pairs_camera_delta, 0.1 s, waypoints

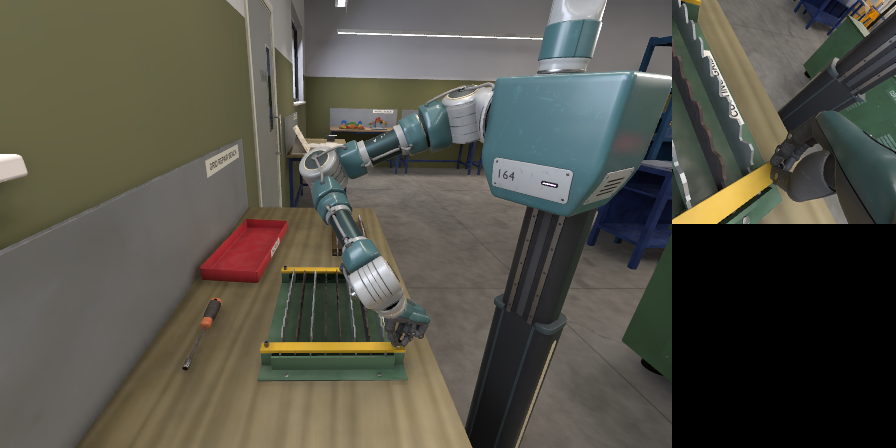R 138 256 681, -3 92 38, 81 -20 56, 0, tips 16 39 124, 23 52 125, 5 56 125, -10 42 56, -22 41 51. Base. Camera 553, 2 -93 -38

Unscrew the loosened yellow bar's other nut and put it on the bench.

position x=+2 y=+0 z=-1 rotation rx=+0.7 ry=-14.5 rz=-6.1 grip=+1 thumb thumb_x=-5 thumb_y=+12 thumb_z=-5 index index_x=+0 index_y=-4 index_z=-1 middle middle_x=+0 middle_y=-7 middle_z=-3 ring ring_x=+0 ring_y=+0 ring_z=+0 little little_x=+0 little_y=+0 little_z=+0 | base forward=-1 left=+1 turn_left=-0.1
